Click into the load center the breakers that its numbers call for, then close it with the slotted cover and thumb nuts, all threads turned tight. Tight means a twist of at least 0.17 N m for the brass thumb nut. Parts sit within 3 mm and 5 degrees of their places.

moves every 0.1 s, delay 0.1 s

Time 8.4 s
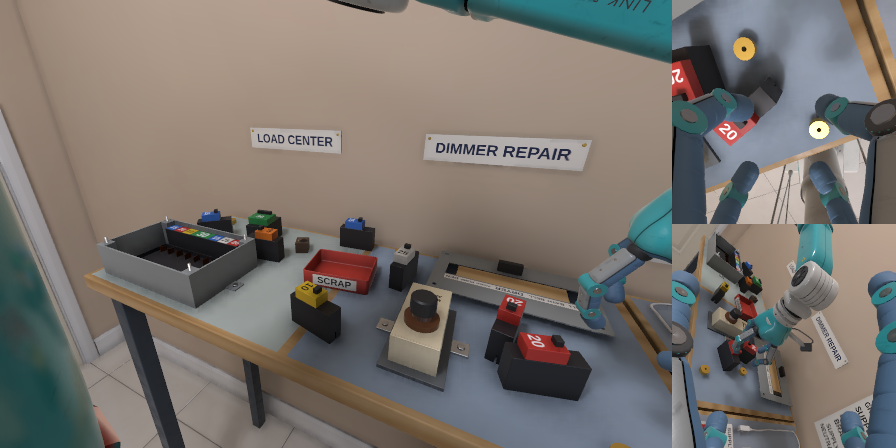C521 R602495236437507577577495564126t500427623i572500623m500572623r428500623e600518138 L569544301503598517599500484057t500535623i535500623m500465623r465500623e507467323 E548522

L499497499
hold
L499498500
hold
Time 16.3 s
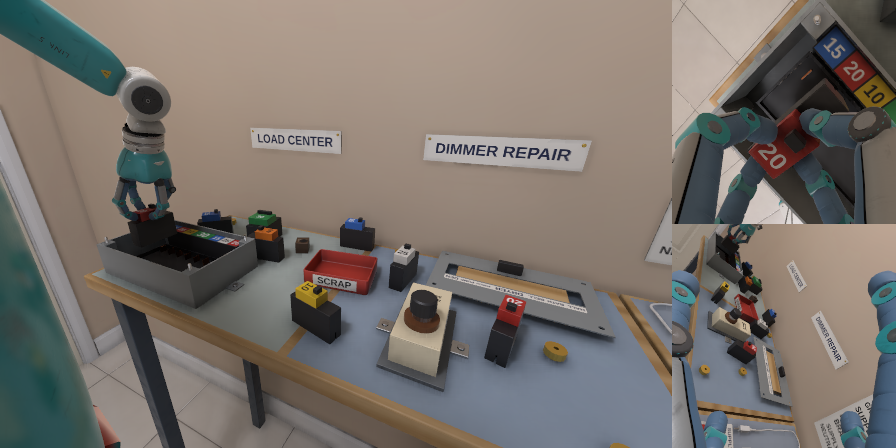C521 R602495236437507577577495564126t500427623i572500623m500572623r428500623e600518137 L410548381473595513544500590033t500522622i515500619m500476622r483500620e394453325 E548522

L500517500m498541468
L500515500m498541468
L499514500m498541468
L499513499m498541468
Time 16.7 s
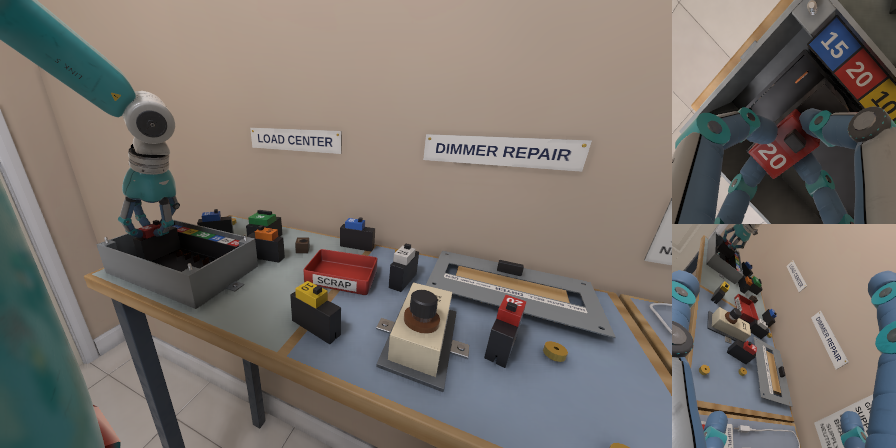C521 R602495236437507577577495564126t500427623i572500623m500572623r428500623e600518138 L410556381473595513544500590033t500522622i515500619m500476622r483500620e398455329 E548522

L500513500m497541468
L500514500t500471481i469500476m500540470r533500474
L499514501
hold
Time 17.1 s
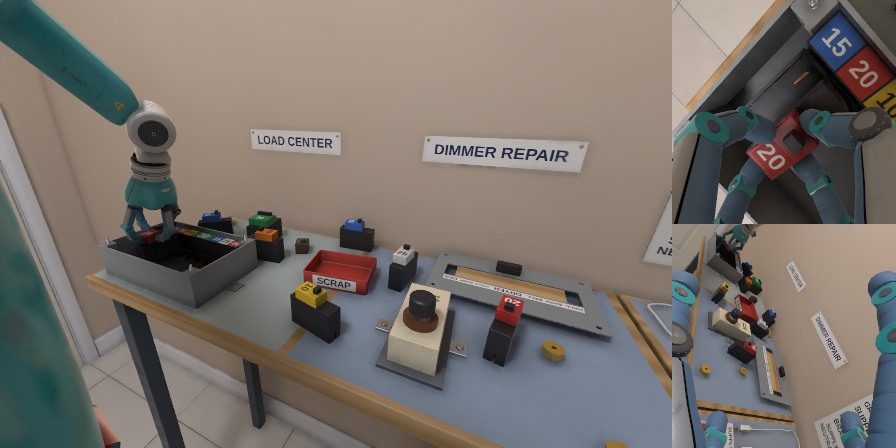C521 R602496236437507577577495564126t500427623i572500623m500572623r428500623e600518139 L410557382473595514544499590033t500522622i516500618m500476622r483500619e399455331 E548522

hold
L500506501
L500499501
L500497500
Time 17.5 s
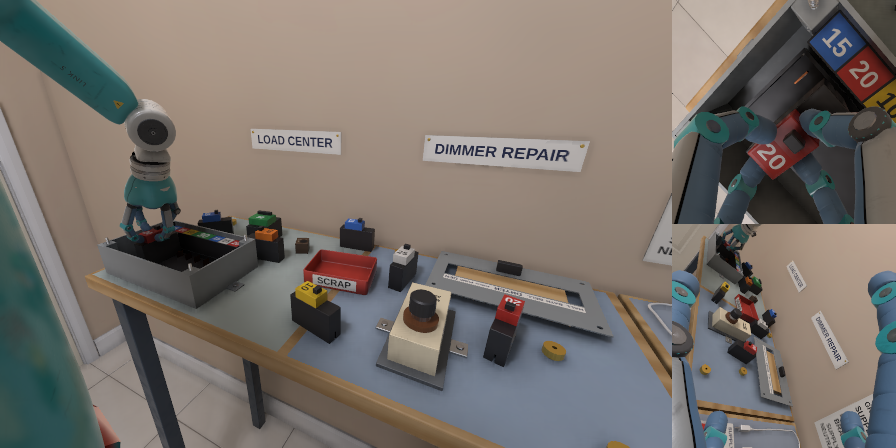C521 R602495236437507577577495564126t500427623i572500623m500572623r428500623e600518138 L410557381473596513544500590033t500522622i515500618m500476622r483500620e398455329 E548522

L500496500
hold
L500496500
hold
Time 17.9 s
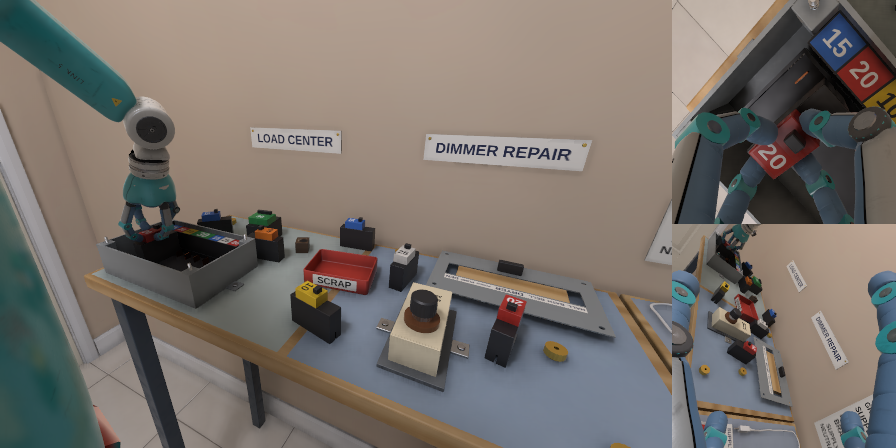C521 R602495236437507577577495564126t500427623i572500623m500572623r428500623e600518137 L410556381473596513544500590033t500522622i515500618m500476622r482500620e398455329 E548522

hold
Lt500484492i483500490m500524488r520500488
Lt500501500i499500500m500501500r501500500
Lt500501500i501500500m500499500r499500500
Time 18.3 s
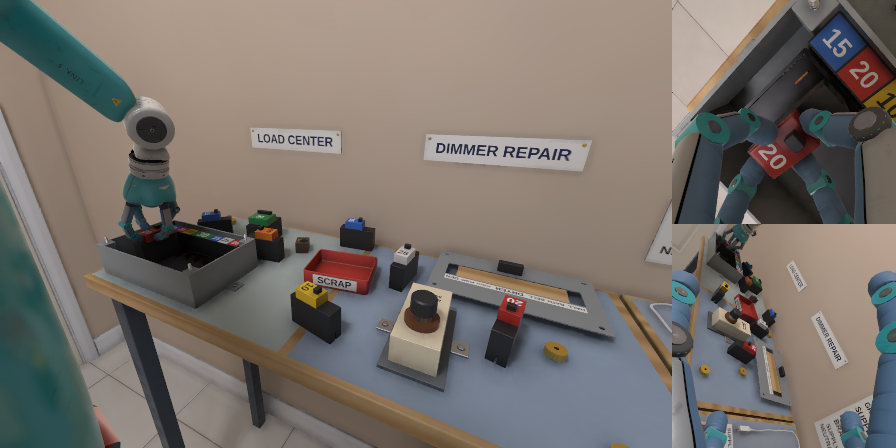C521 R602495236437507577577495564126t500427623i572500623m500572623r428500623e600518137 L410556381473595513544500590035t500523622i515500619m500475623r482500621e398455329 E548522

Lt500502500i502500500m500498500r497500500
Lt500503500i503500500m500498500r497500500
Lt500508500i511500501m500493499r489500500
Lt500509501i514500503m500491500r488500502
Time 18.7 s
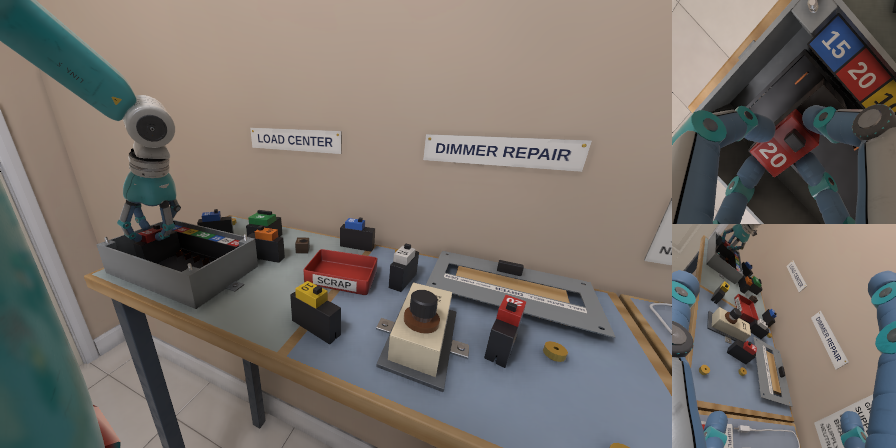C521 R602495236437507577577495564126t500427623i572500623m500572623r428500623e600518138 L410556382473595513544500590047t500530622i522500620m500470623r475500621e398455329 E548522

Li514500503m500494500r489500502
Lr493500501
Lt500502500i506500501
L500495500r498500500
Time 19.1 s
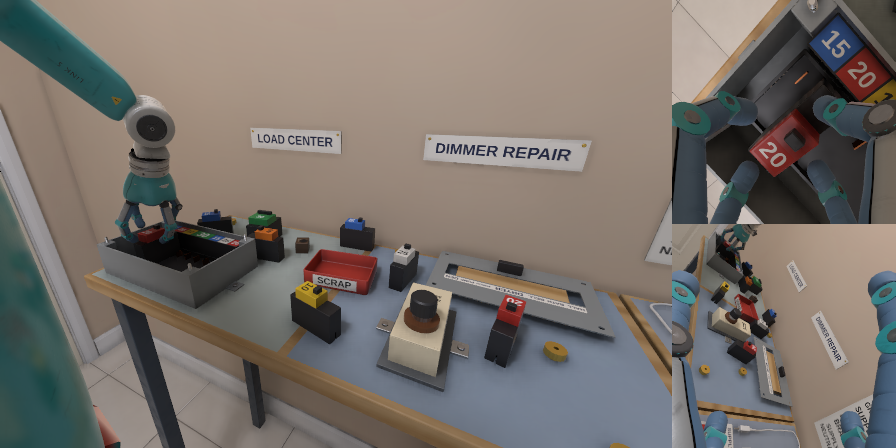C521 R602495236437507577577495564126t500427623i572500623m500572623r428500623e600518138 L410556381473595513544500590056t500534623i533500622m500465623r466500623e398455329 E548522

L501487501500502500500i502500501
L505480508501508499500
L512476520501517499500
L518481531501526500500
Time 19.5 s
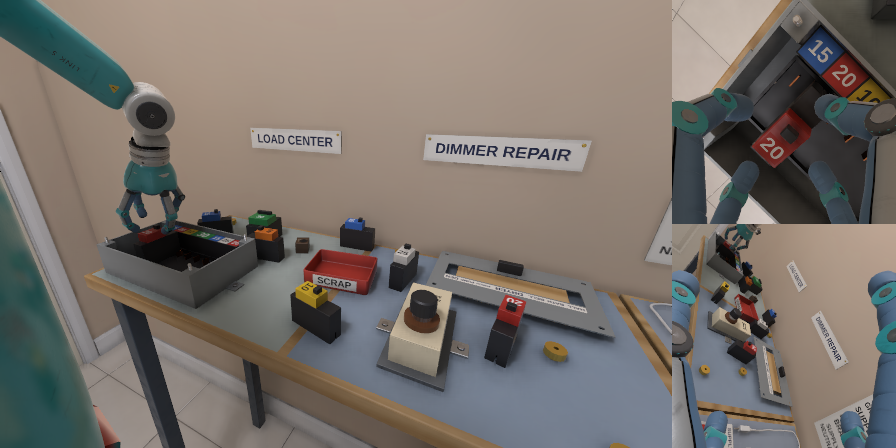C521 R602495236437507577577495564126t500427623i572500623m500572623r428500623e600518138 L414547388477595519560499580057t500535623i535500623m500465623r466500623e396454327 E548522

L523491538502534501500
L525499540504536502500
L524503538505534503500
L519504531504527504500
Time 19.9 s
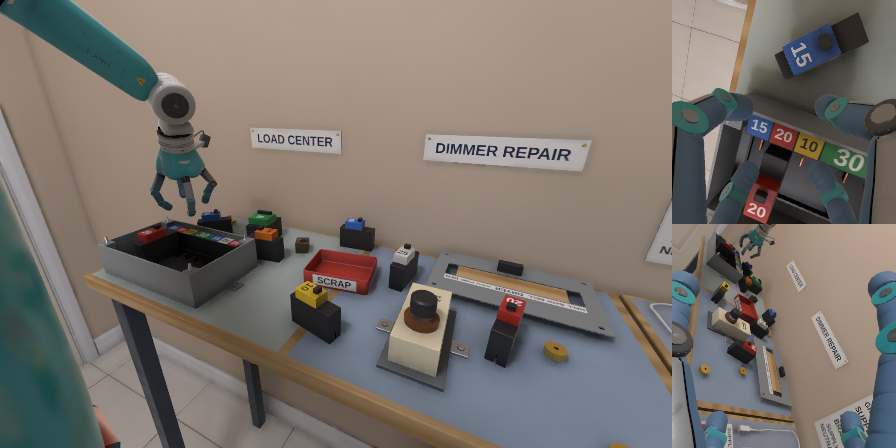C521 R602495236437507577577495564126t500427623i572500623m500572623r428500623e600518138 L424547403486594532589498546057t500535623i535500623m500465623r466500623e403455333 E548522

L513503521503519503500
L507501511502511502500
L502500504
L500499501501501500500
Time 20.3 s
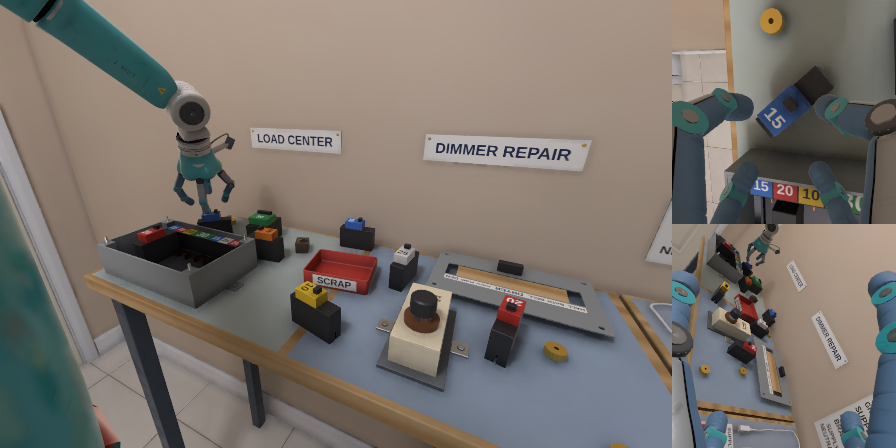C521 R602495236437507577577495564126t500427623i572500623m500572623r428500623e600518138 L428548409489592537596500528057t500535623i535500623m500465623r466500623e407457336 E548522

hold
hold
hold
hold
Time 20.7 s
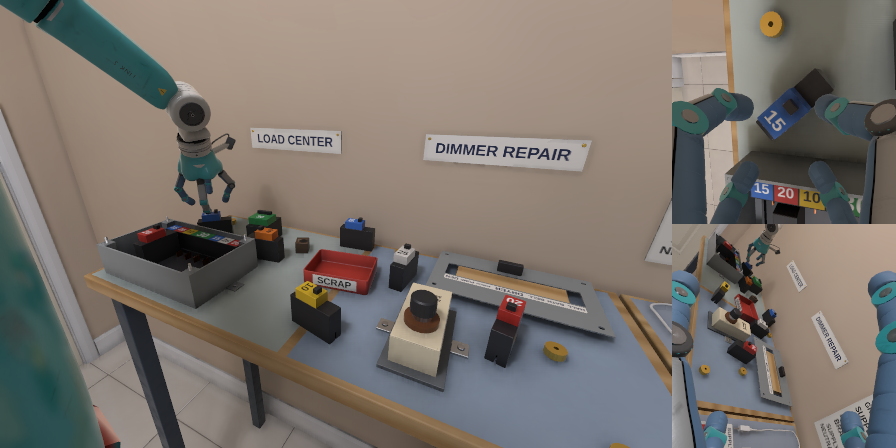C521 R602495236437507577577495564126t500427623i572500623m500572623r428500623e600518138 L428548410489592538596500527057t500535623i535500623m500465623r466500623e407457336 E548522

L498499499
hold
hold
hold
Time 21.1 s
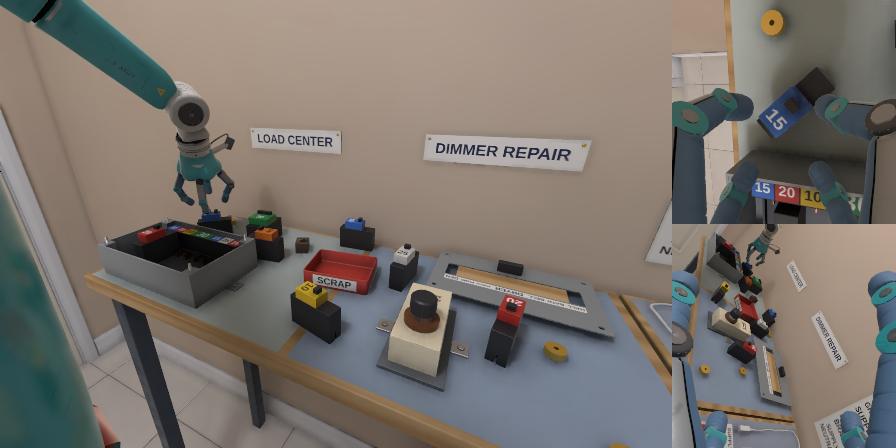C521 R602495236437507577577495564126t500427623i572500623m500572623r428500623e600518138 L428548409489592538596500528057t500535623i535500623m500465623r466500623e407457336 E548522

L499504502
L498510505
L498516507
L498519507500501500500
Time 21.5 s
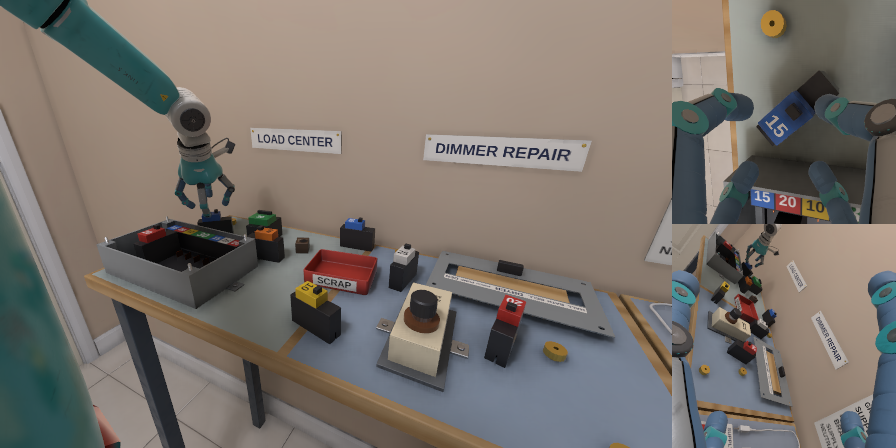C521 R602495236437507577577495564126t500427623i572500623m500572623r428500623e600518138 L427553411489592538596500528057t500535623i535500623m500465623r466500623e410459338 E548522

L498517506
L498512505
L499505502
hold
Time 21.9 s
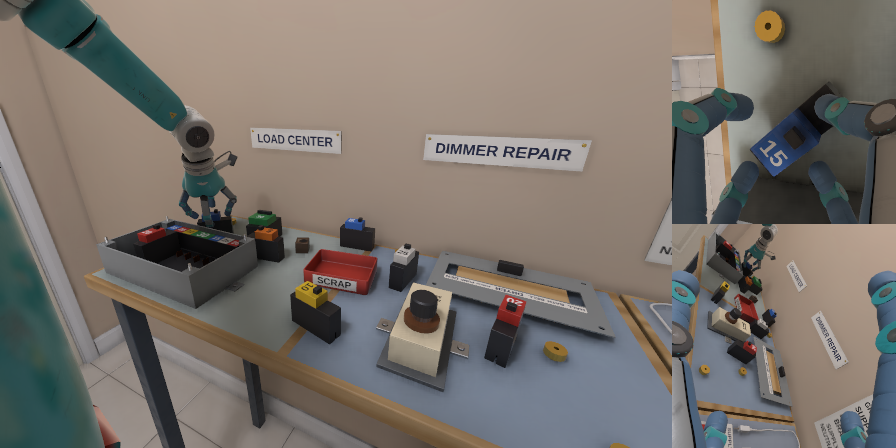C521 R602495236437507577577495564126t500427623i572500623m500572623r428500623e600518137 L426559414489592538596500527057t500535623i535500623m500465623r466500623e413463341 E548522

hold
hold
Lt500492500i491500500m500508500r508500500
Lt500488500i488500500m500512500r511500500
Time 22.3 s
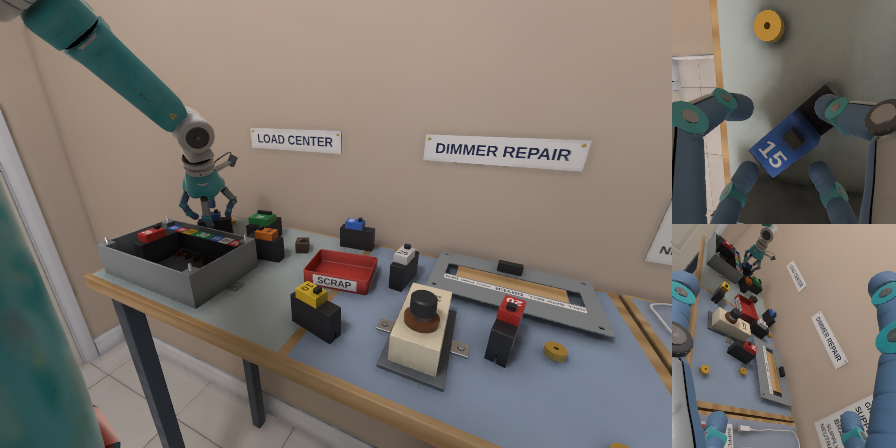C521 R602495236437507577577495564126t500427623i572500623m500572623r428500623e600518138 L426558414489592538596500527054t500534623i533500623m500466623r467500623e413463341 E548522

Lt500488500i488500500m500512500r511500500
Lt500497499i495500498m500505499r504500499
Lt500488494i481500491m500519491r519500492
Lt500476487i468500479m500534479r532500480
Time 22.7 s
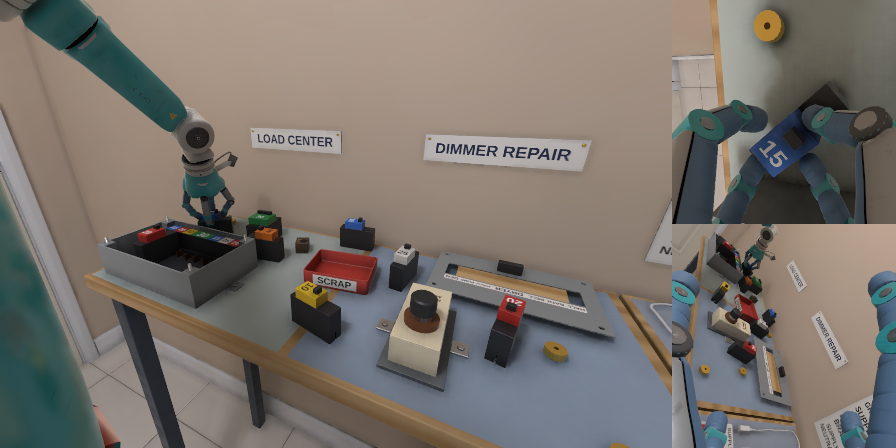C521 R602495236437507577577495564126t500427623i572500623m500572623r428500623e600518138 L426558414489592538596500527036t500525622i520500621m500476623r479500621e413463341 E548522

Lt500469481i464500472m500540470r537500472
Li471500478r532500475
L499494500t500471481i472500480
L499486499r533500475
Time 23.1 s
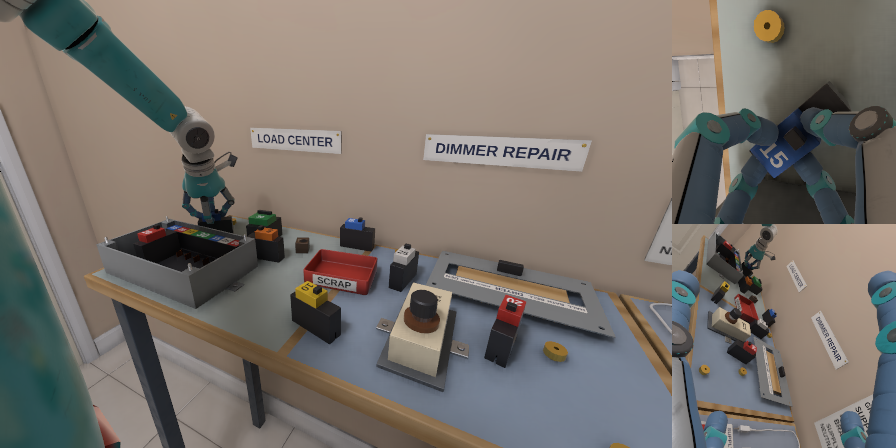C521 R602495236437507577577495564126t500427623i572500623m500572623r428500623e600518137 L426558414489592538596500527033t500523622i514500618m500477622r482500620e413463341 E548522

L497474496500497499500
L493462491499493499500
L487458483498486499500
L480461473498478499500
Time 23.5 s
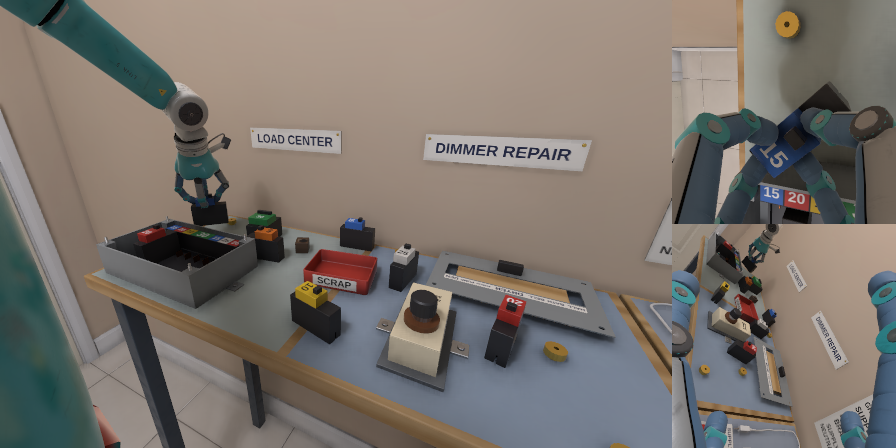C521 R602495236437507577577495564126t500427623i572500623m500572623r428500623e600518138 L423544410486593535593499538033t500523622i514500618m500477622r482500620e405456335 E548522

L474469466499472500500
L469478461499467500500
L469487461500467501500
L471495464501469502500
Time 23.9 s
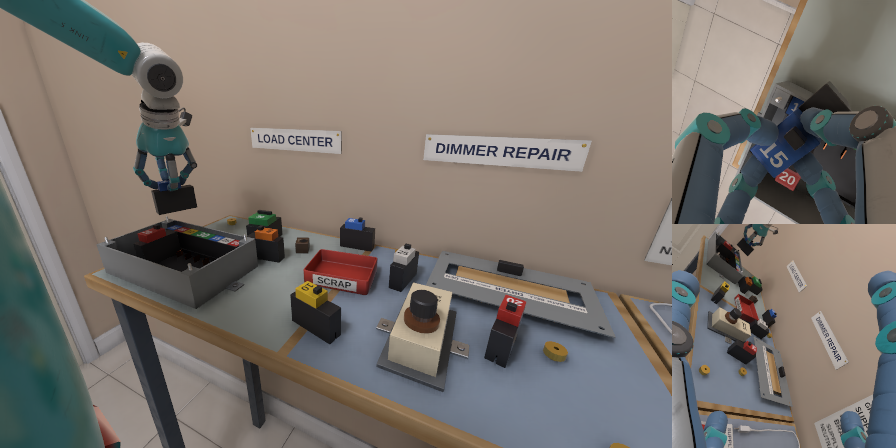C521 R602495236437507577577495564126t500427623i572500623m500572623r428500623e600518138 L411535393473593524566500575033t500523622i514500618m500477622r482500620e394452324 E548522

L477502471501475502500e488501487
L486509482501485501500
L494509492501493501500
L498504497500497501500
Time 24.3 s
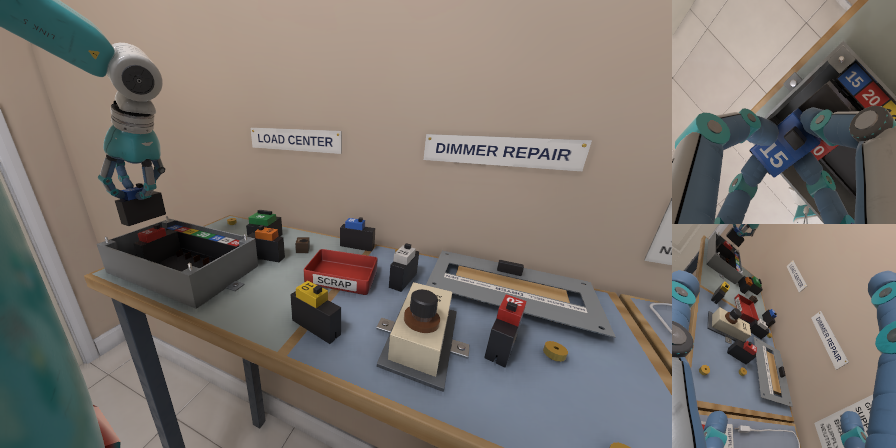C521 R602495236437507577577495564126t500427623i572500623m500572623r428500623e600518138 L404537385465592518545500589033t500523622i514500618m500477622r482500620e391452320 E548522

hold
hold
hold
Li500500497r504500496
Li508500499r486500503
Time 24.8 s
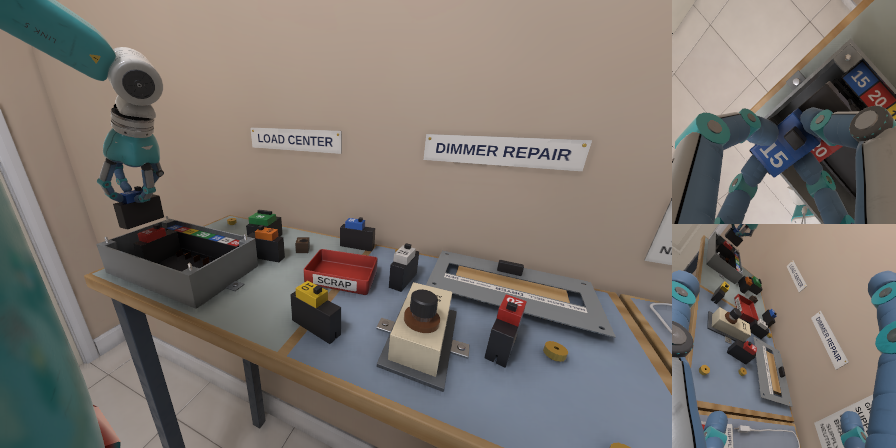C521 R602495236437507577577495564126t500427623i572500623m500572623r428500623e600518138 L404538384465592517544500590033t500523622i514500618m500477622r482500620e391452321 E548522

Li518500506r482500505
Li517500506r482500505
Li518500505r481500503
Li519500503r481500501
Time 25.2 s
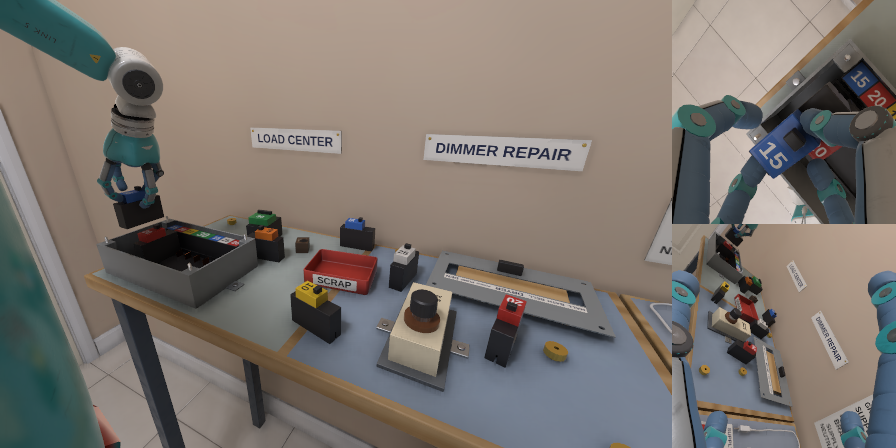C521 R602495236437507577577495564126t500427623i572500623m500572623r428500623e600518138 L404538384465592517544500590033t500523622i532500623m500477622r463500625e391452321 E548522

Li519500502r480500500
Li519500500r480500498
Li519500498r480500496
Li519500497r481500495
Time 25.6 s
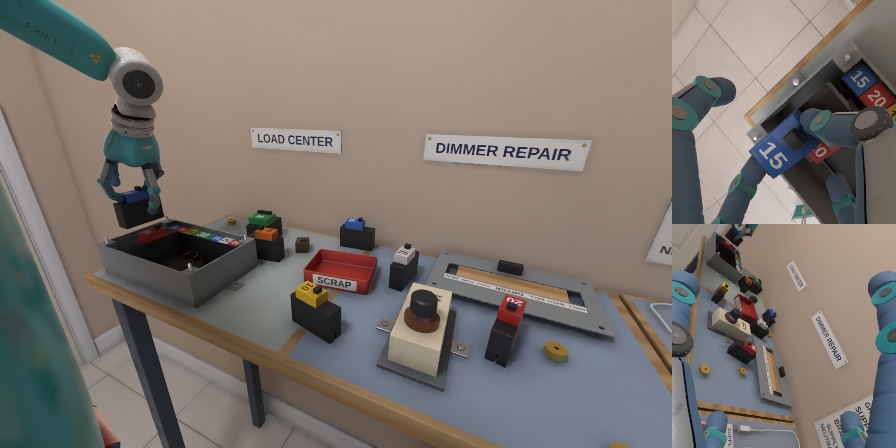C521 R602495236437507577577495564126t500427623i572500623m500572623r428500623e600518138 L404538384465592517544500590033t500523622i554500624m500476622r439500624e391452321 E548522

Li519500496r481500494
hold
L500500500
L500506500500500499500
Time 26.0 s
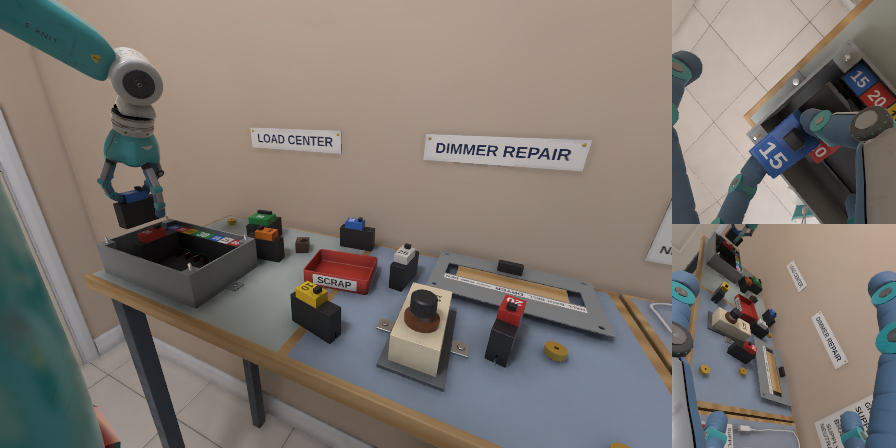C521 R602495236437507577577495564126t500427623i572500623m500572623r428500623e600518138 L404538385465592517544500590033t500523622i572500621m500476622r421500619e391452321 E548522

L501512499499500499500
L501519499
L501523499
L501522499
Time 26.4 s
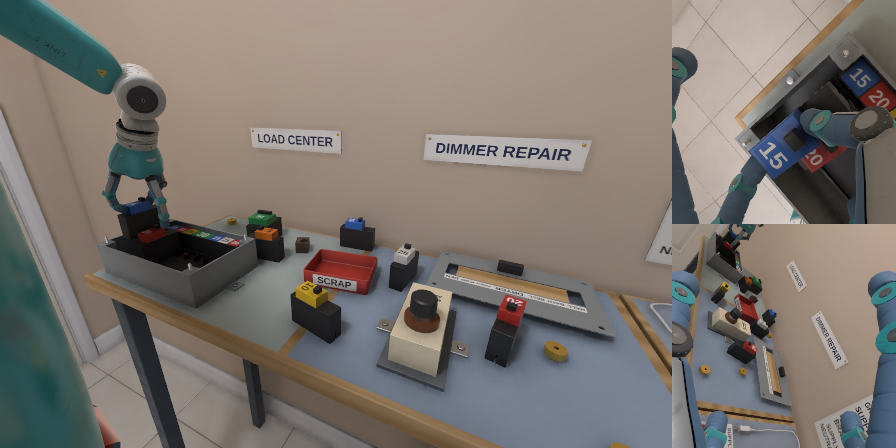C521 R602495236437507577577495564126t500427623i572500623m500572623r428500623e600518138 L404546384466592517544501590033t500523622i573500620m500476622r420500618e394453325 E548522

L501519499
L500516499
L500514499
L500513499
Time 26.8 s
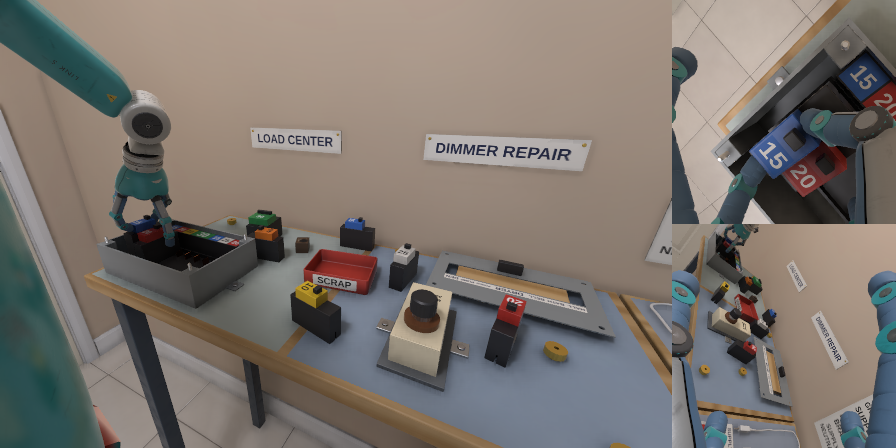C521 R602495236437507577577495564126t500427623i572500623m500572623r428500623e600518138 L404554384465592516544501590033t500523622i573500620m500476622r420500618e398455329 E548522

L500512500
L500511500
L500513499
L499512500
